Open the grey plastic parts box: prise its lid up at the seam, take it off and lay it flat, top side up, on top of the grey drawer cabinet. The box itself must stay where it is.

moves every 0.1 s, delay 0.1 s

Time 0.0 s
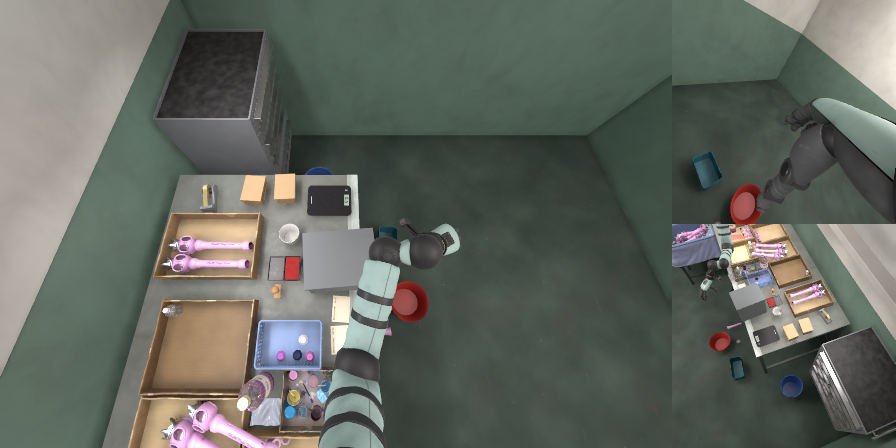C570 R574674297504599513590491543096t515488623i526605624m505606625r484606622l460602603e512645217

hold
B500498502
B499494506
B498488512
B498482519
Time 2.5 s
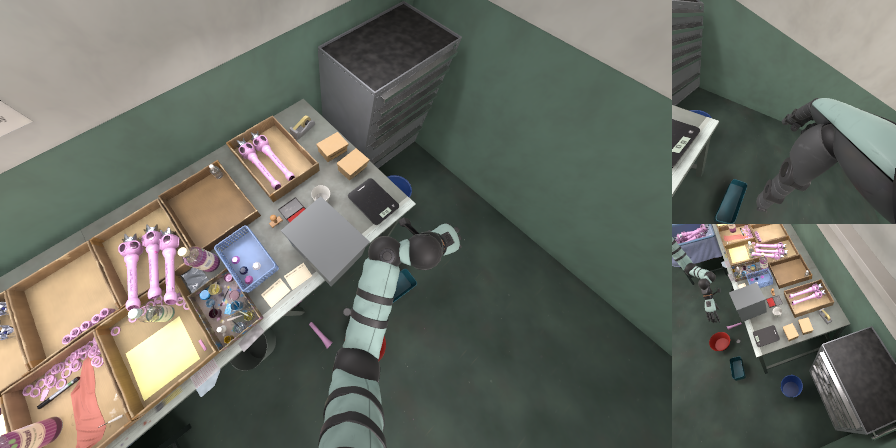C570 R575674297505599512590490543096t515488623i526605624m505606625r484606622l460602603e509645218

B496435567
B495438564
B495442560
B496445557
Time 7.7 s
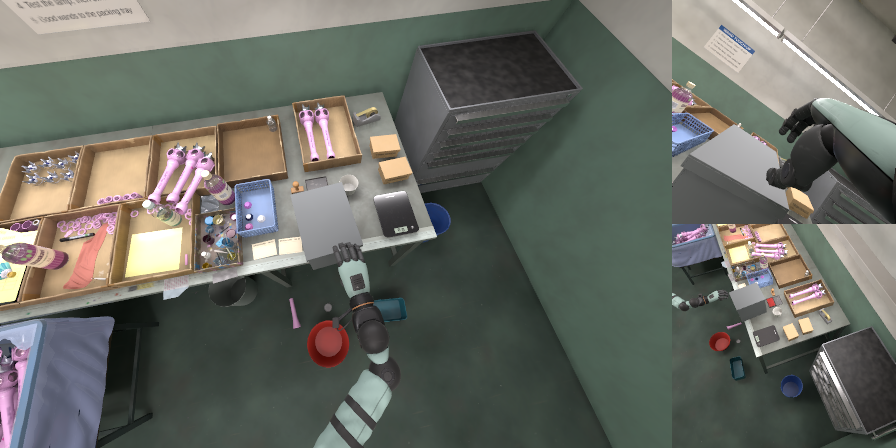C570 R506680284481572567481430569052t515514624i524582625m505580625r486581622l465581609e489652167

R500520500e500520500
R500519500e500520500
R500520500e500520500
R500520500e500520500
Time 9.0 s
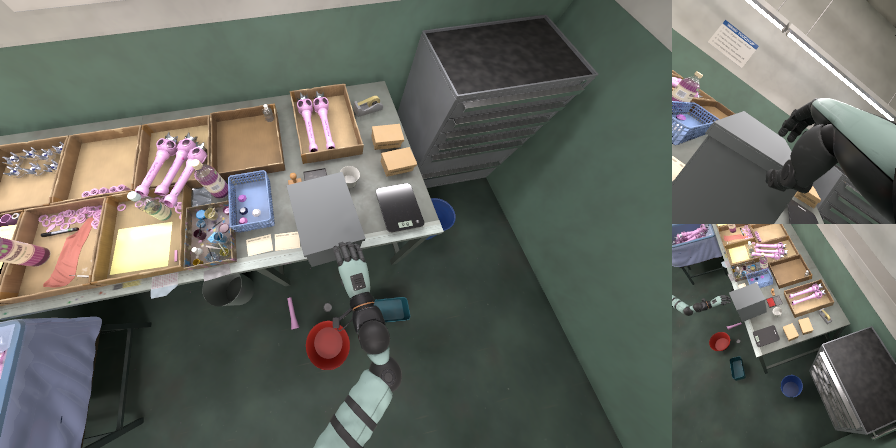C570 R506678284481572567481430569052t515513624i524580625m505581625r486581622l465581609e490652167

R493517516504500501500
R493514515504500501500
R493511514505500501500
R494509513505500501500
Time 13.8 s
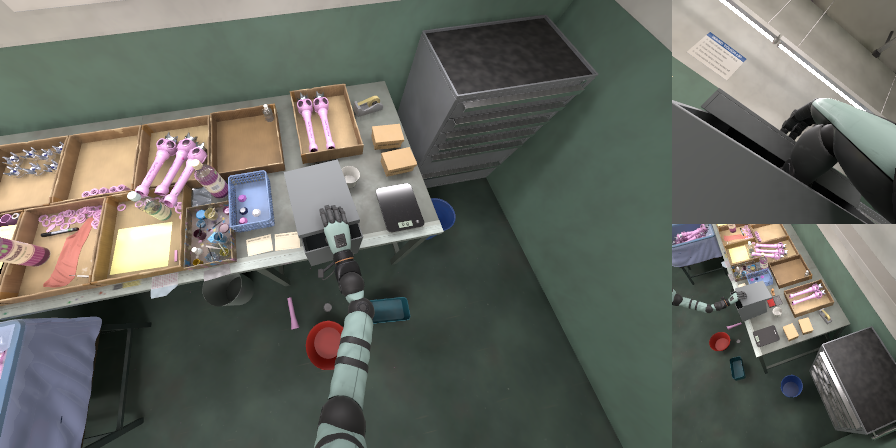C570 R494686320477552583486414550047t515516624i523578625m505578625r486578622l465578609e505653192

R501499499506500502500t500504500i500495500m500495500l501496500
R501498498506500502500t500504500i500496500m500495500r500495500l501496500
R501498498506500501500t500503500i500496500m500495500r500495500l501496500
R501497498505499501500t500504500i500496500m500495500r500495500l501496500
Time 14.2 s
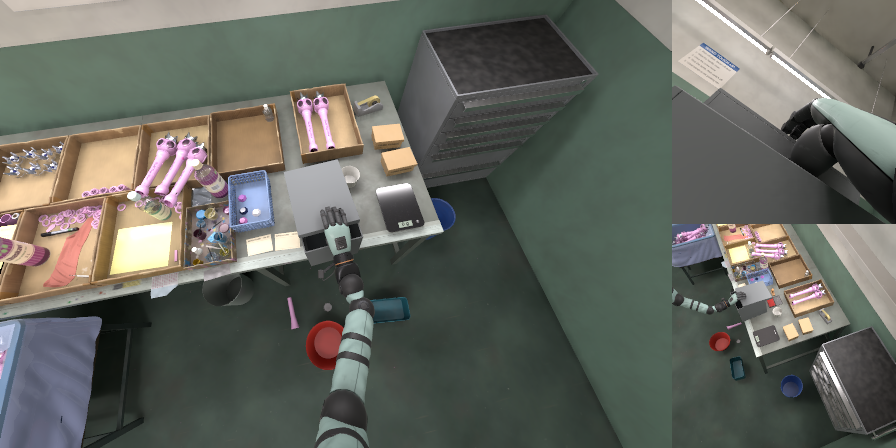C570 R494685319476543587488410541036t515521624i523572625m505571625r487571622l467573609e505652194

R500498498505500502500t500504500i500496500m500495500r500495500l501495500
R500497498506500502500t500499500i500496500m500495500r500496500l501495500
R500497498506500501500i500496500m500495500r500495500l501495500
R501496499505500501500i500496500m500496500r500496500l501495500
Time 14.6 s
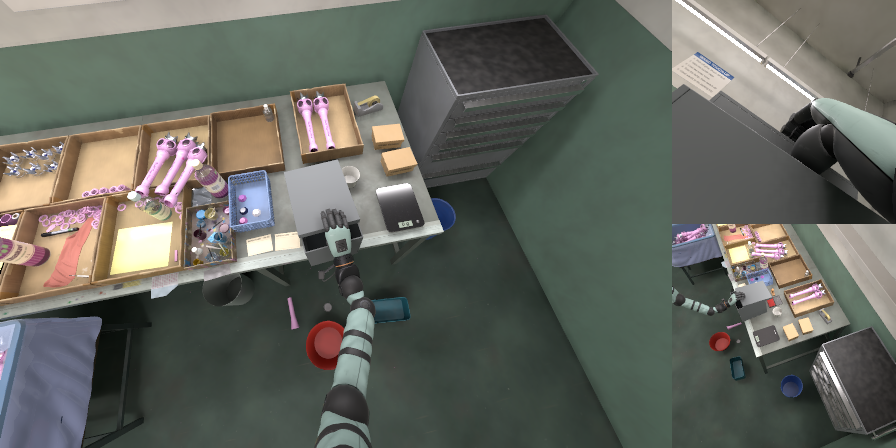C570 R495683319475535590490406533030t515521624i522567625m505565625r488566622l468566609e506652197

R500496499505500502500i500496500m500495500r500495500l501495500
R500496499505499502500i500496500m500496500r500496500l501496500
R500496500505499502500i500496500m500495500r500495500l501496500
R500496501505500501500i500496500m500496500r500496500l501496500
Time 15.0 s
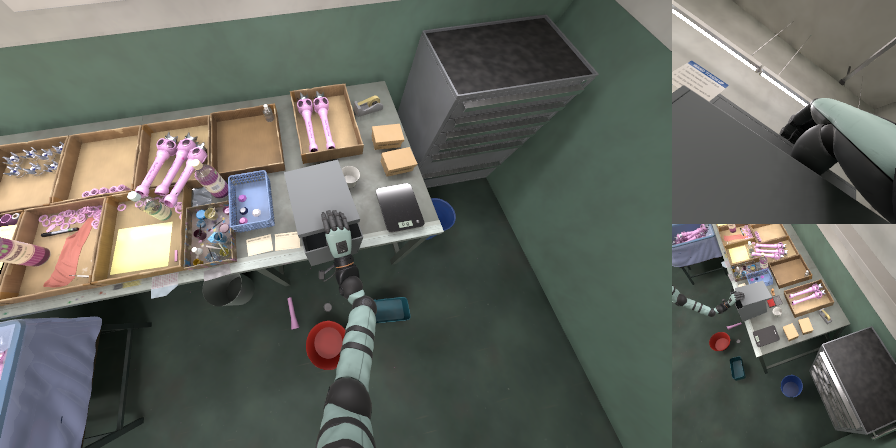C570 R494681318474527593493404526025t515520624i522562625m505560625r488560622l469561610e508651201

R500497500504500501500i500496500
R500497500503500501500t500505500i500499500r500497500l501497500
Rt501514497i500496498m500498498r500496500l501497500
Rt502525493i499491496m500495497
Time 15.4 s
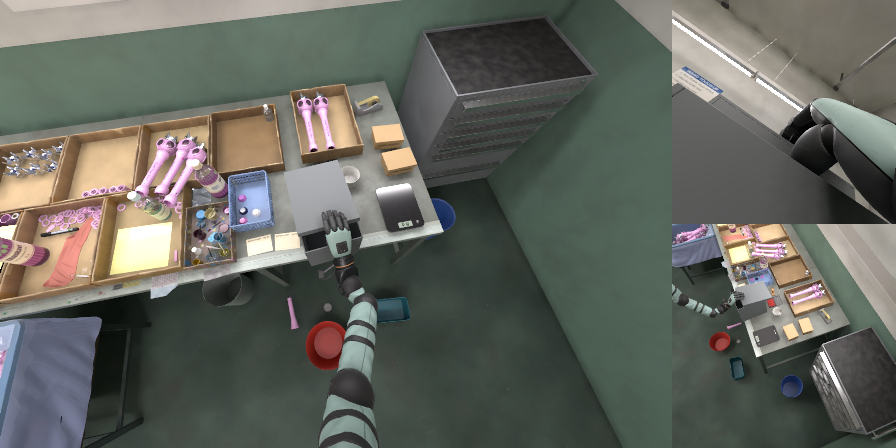C570 R494680318474522594494402521012t516529623i521557624m505556624r489555622l470556610e509650204

Rt502525492i499489496m500494497
Rt502524491i499487495m500492497r501493497
Rt502518493i499486494m500491496r501492496l500498499
Rt502519493i499483493m500487495r501491496l500496499
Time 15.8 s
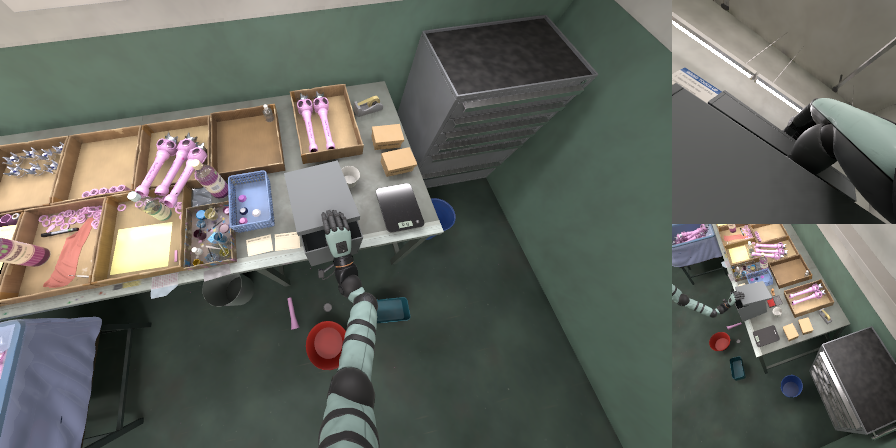C570 R494679319474521594494402520002t516539620i521556624m505556624r488556622l470556610e509650205

R501504499l500497499
hold
Rt502518493
R500505499
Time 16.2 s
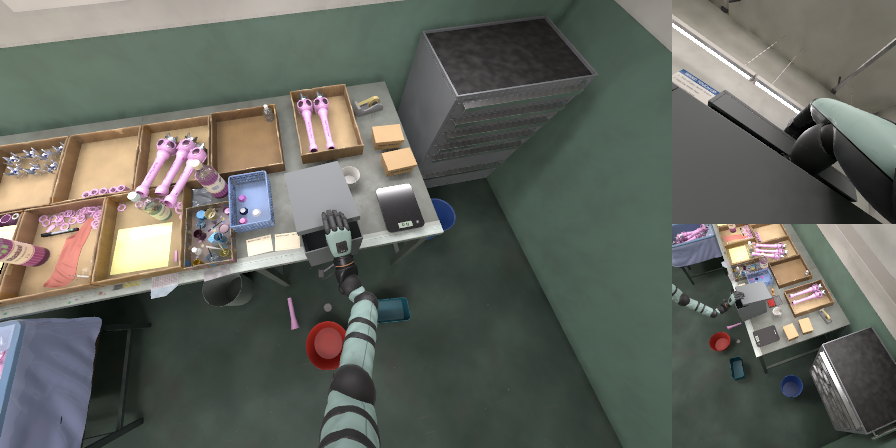C570 R494679319474519595494402518001t516538620i521555624m505555625r489555622l470555609e510649206

R500501501
R499494503
R499486506
R498477508
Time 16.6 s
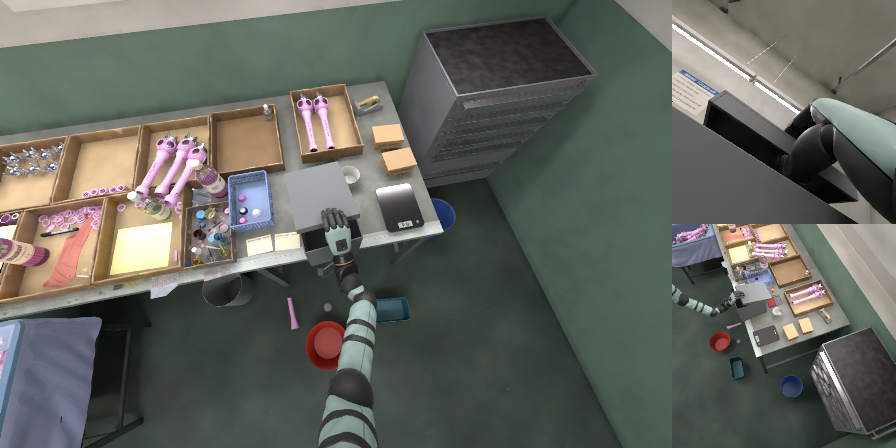C570 R494673321473521594494402520000t516538621i521552623m505552624r489552621l470554609e508651202

R497470511t502520493i499485494m500488495l500499500
R497466513497501499500t502521492i499485494
R497464514t502522491i499484493m500488495l499499500
R497463512499500499500
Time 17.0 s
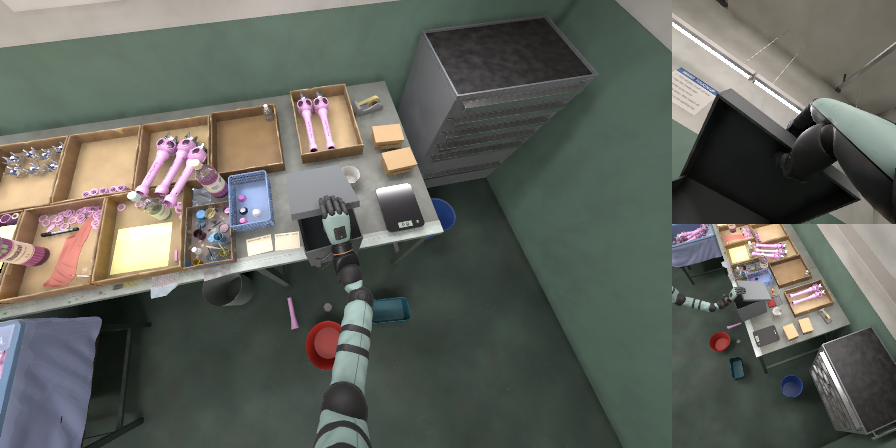C570 R492661326474524593493403523000t516538622i521552624m505550625r489551620l471554609e505652197

R497456509499500498500
R499449505500500497500i499482491r500497499
R499448502500500497500
R500452502500500498500
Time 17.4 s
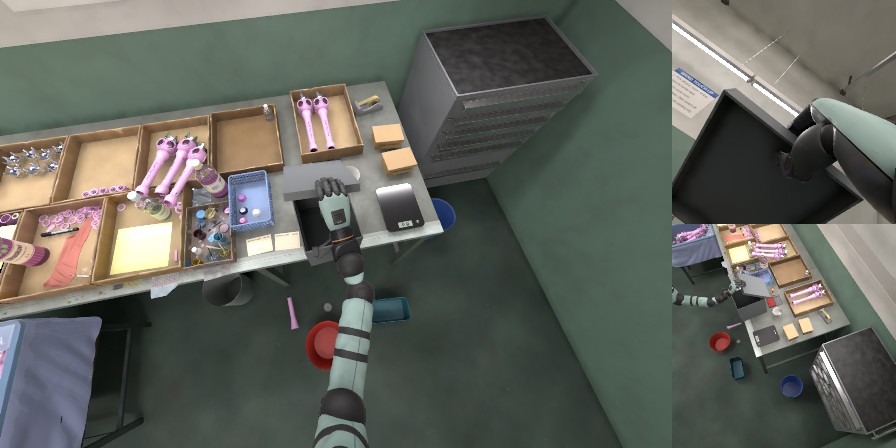C570 R492640329474527593488404525000t516538622i521552624m505550625r489550620l471553609e504652195

R499458501500499498500
R499465500500499498500
R500480500501500499500
Rm500489493r500498499
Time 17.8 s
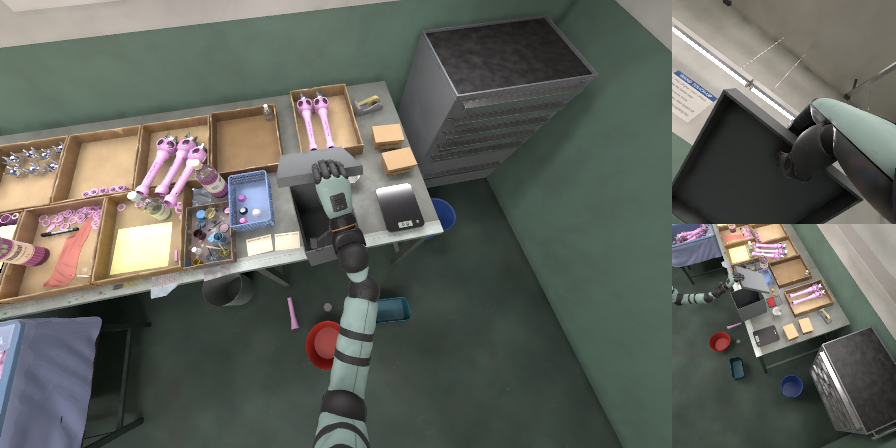C570 R491626329474528592486404525000t516538622i521552624m505550625r489550620l471553609e505652197

hold
hold
hold
R500499500 B502501499
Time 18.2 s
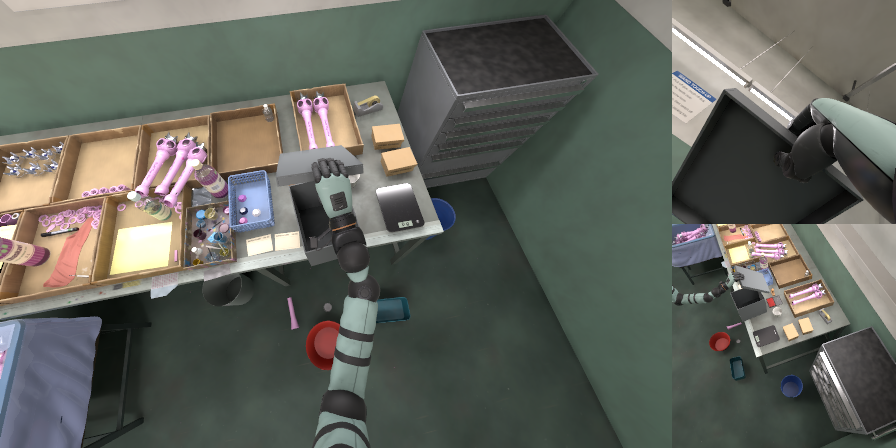C570 R491626329474528593486404525000t516538622i521552624m505549625r489550620l471553609e505652197

B506502496
B511504494
B516505491
Rt501522491i498481490m500488492r500499500 B520506489
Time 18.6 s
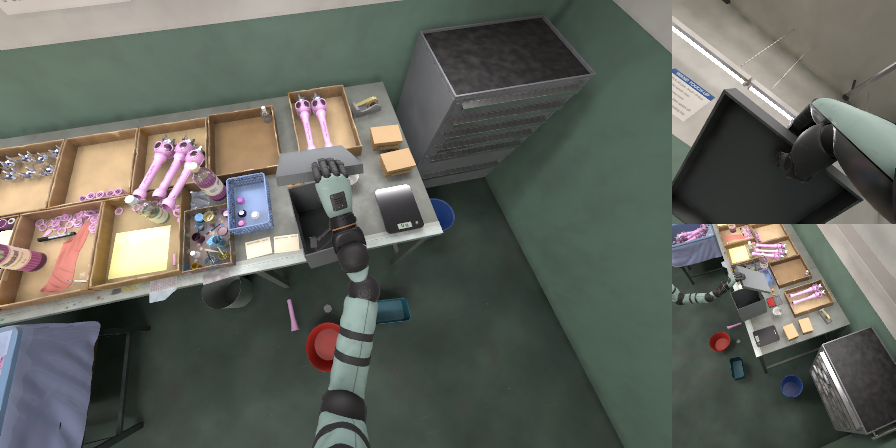C570 R491626329474528593486404525000t516538622i521552624m505549625r489550620l471553609e505652197

B524508487
B528509484
B532510481
B536511479
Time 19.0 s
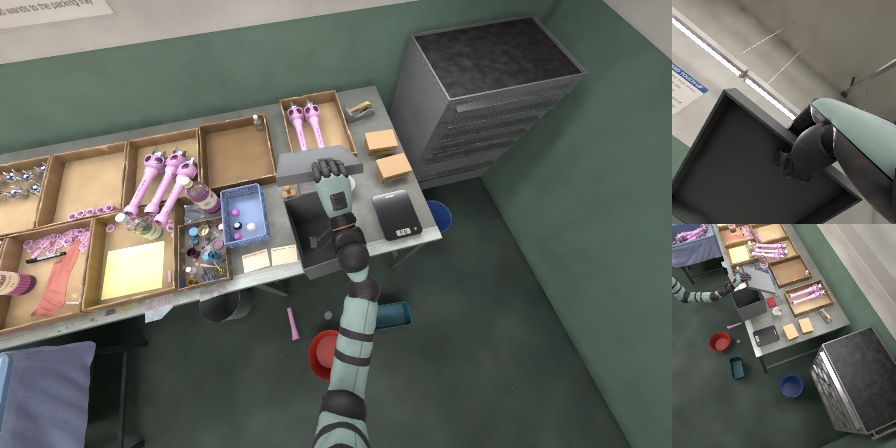C570 R491626329474528593486404525000t516538622i521552624m505549625r489550621l471553609e505652197

B540513478
B544514476
B547514474
B551515472
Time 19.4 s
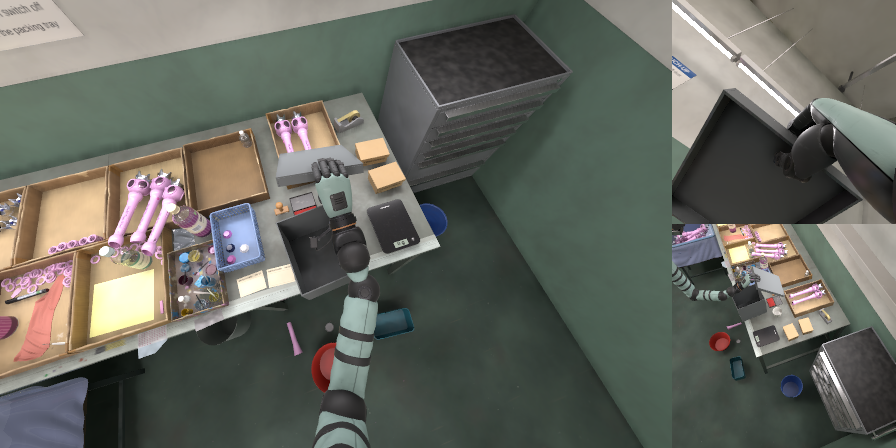C570 R491626329474528593486404525000t516538622i521552624m505549625r489550621l471553609e506652194

B554516470
B556517468
B558518466
B561518465
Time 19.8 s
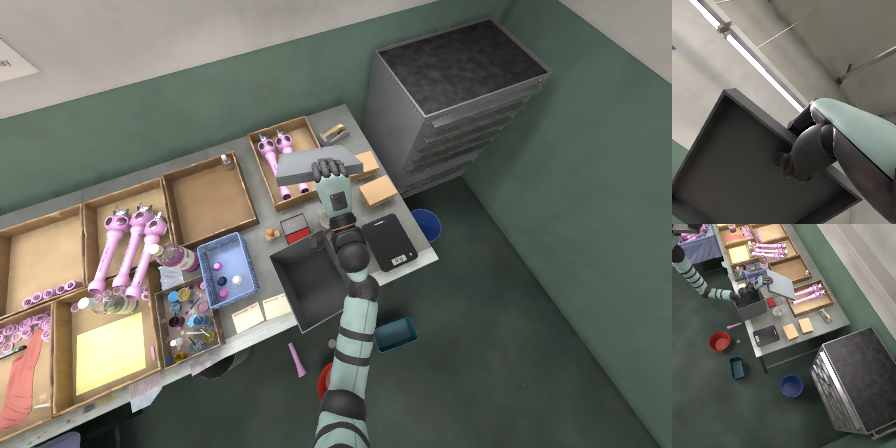C570 R491626329474528593486404525000t516538622i521552624m505549625r489550621l471553609e506652194

B564519465
B566520464
Rt501521491m500487491 B567520462
B568520461
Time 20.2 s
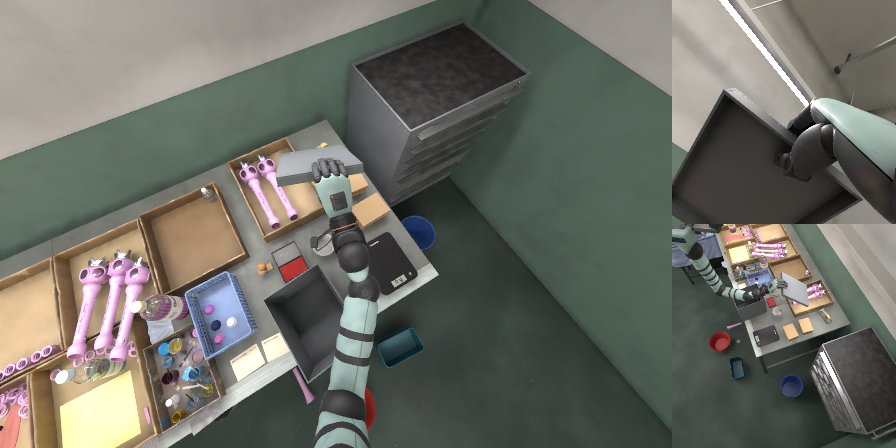C570 R491626329474528593486404525000t516538622i521551624m505549625r489550621l471553609e506652193

B569520461
B570520461
B571521461
B571521461
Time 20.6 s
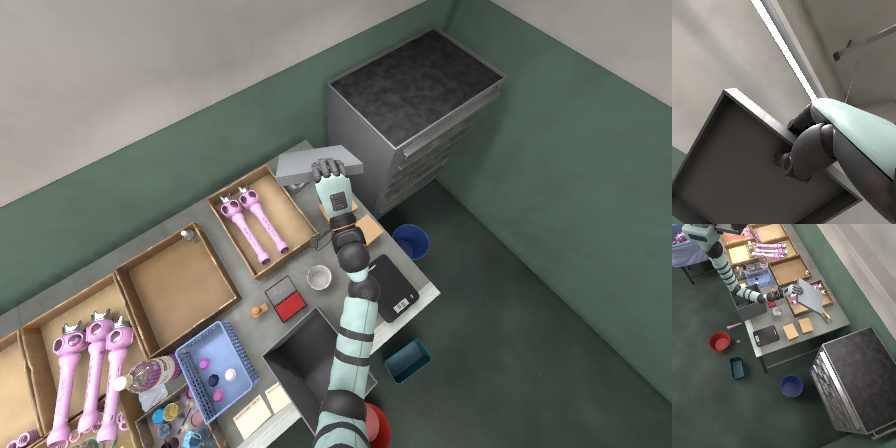C570 R491626329474528593486404525000t516538622i521551624m505549625r489550621l471553609e505652197

B570521460
B570520460
B569520461
B569520462
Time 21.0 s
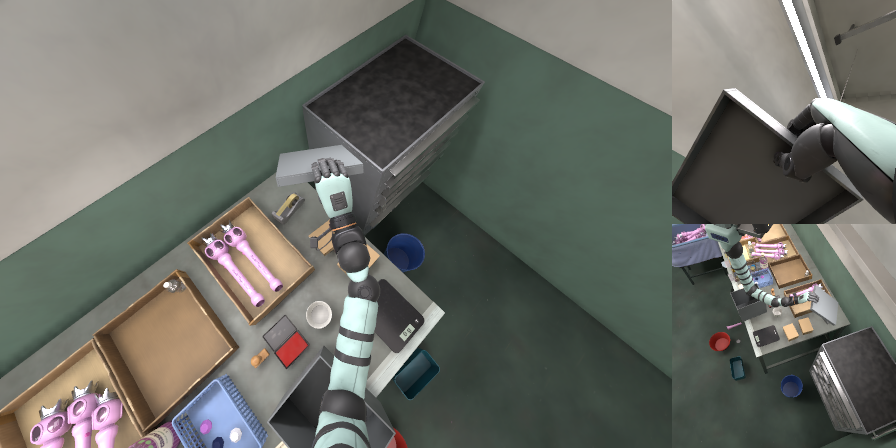C570 R491626329474528593486404525000t516538622i521551624m505549625r489550621l471553609e506652193

B568520462
Rt501521492i498480490r500500501 B566520463
B563519464
R500500500 B562518465
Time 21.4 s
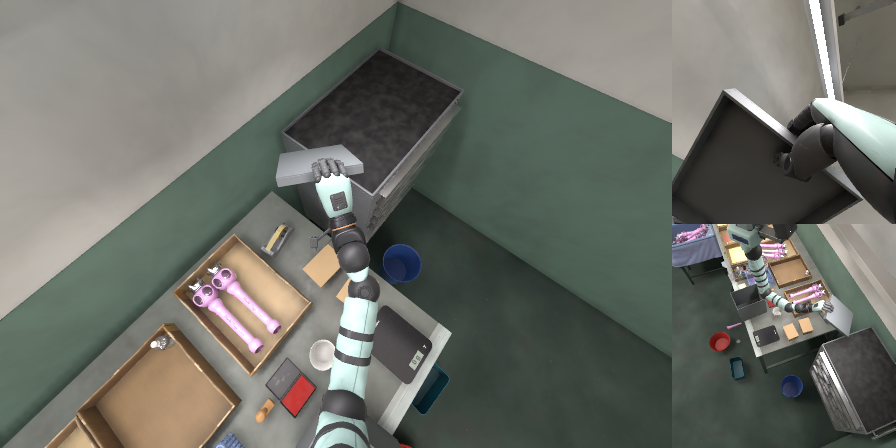C570 R491626329474528593486404525000t516537622i521551624m505549625r489550622l471553609e506652194

Rt501522491m500487491r500495498 B560518467
B557517468
B554516469
B551516471
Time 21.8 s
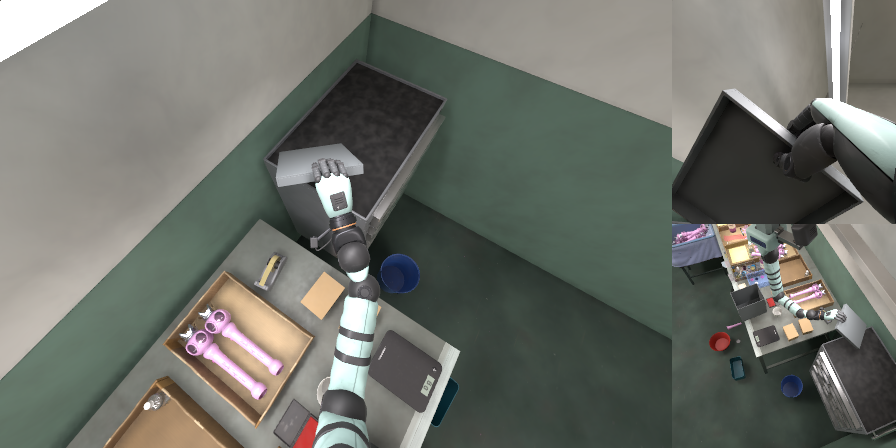C570 R491626329474528593486404525000t516537622i521551625m505549624r489549621l471553609e505652197

B548515473
B544514475
B541512477
B537511479
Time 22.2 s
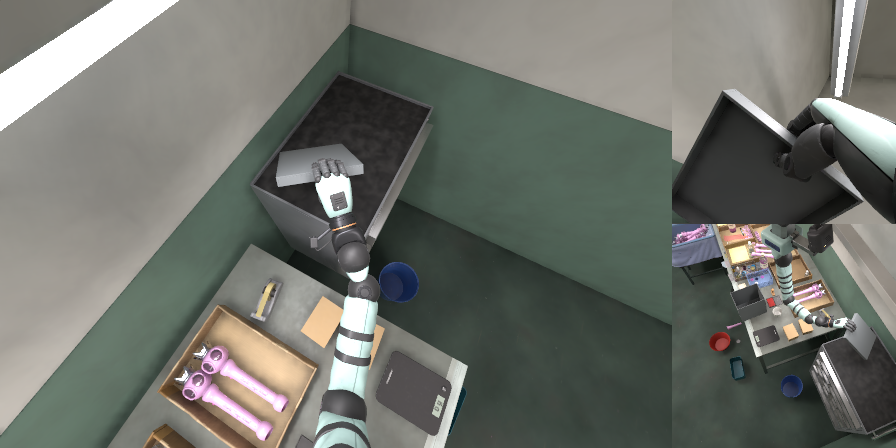C570 R491626329474528593486404525000t516537622i521551625m505549624r489549621l471553609e505652197

B533511482
B529510484
B525508486
B521506488
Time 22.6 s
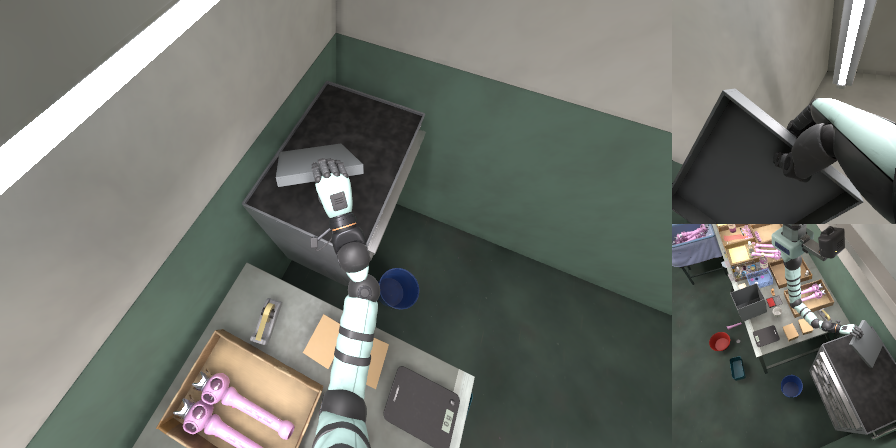C570 R491626329474528593486404525000t516537622i521551625m505549624r489549621l471553609e505652197

B516505491
Ri498480488 B512504493
B507503496
B503501498
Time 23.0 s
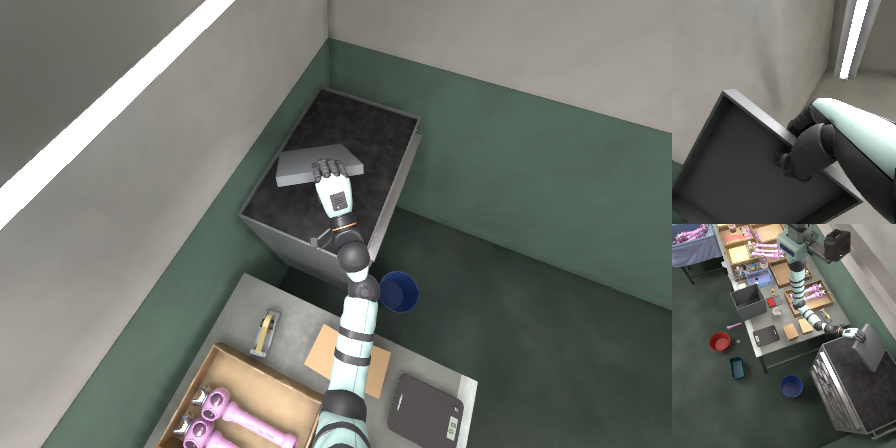C570 R491626329474528593486404525000t516537622i521551624m505549624r489549621l471553609e505652197

hold
hold
hold
R501502504500502500500
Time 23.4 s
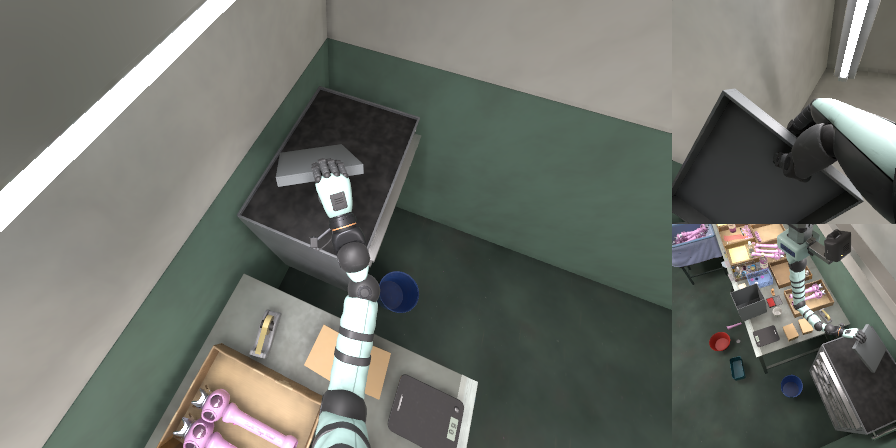C570 R492626329475528593486404525000t516537622i521551624m505549624r489549621l471553609e505652197

R502505508500505500500
R501506509501508500500
R501507507501511500500m500486491r500498499
R501508506500514500500
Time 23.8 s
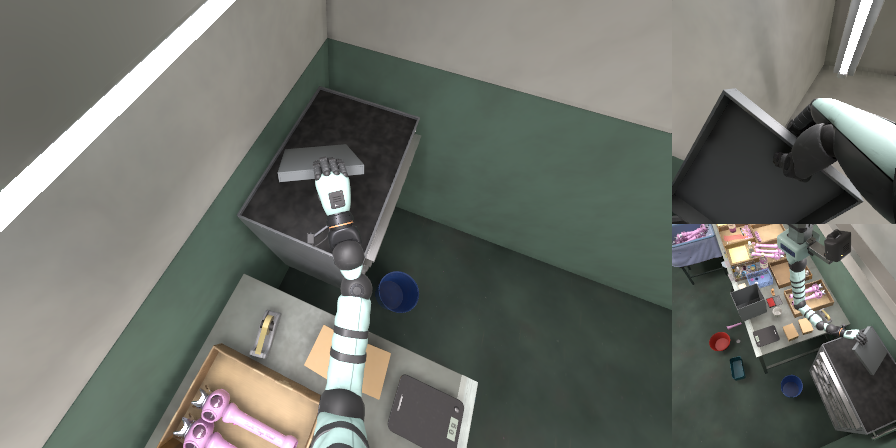C570 R493629332485528595489404527000t516537622i521551624m505549624r489549621l471553609e503652197

R501508506500516500500
R501509506500516500500
R501510505500516500500
R501510505500515501500
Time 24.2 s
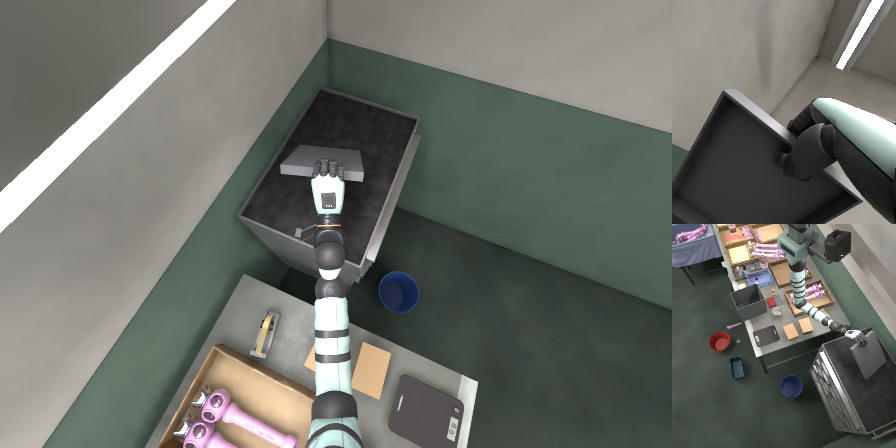C570 R494634335511529595497405530000t516537622i521551624m505549624r489549621l471553609e500652196

R500510505499513501500
R500510504499510500500
R500511503499506500500t500521492m500486490
R501512503499503500500
